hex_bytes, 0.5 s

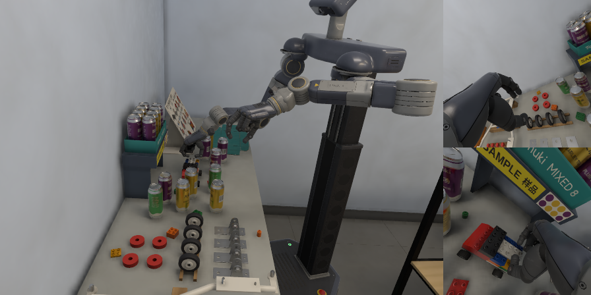R -96 649 1280, 1 100 0, -100 1 1, 12, tips 18 28 107, 18 65 107, 7 43 74, -10 41 65, -21 39 59. L 75 374 906, -36 93 -10, 90 37 25, 41, tips 15 -19 124, 24 -75 126, 7 -75 126, -10 -40 66, -21 -39 60. Base. Camera 1568, 3 42 91, 100 -6 0

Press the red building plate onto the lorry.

82C76A66E8087C37CAC3B7F47A58017F3866801800800800800800800800800800800800800800800800903800800800800800800800800800800800800800800800800800800
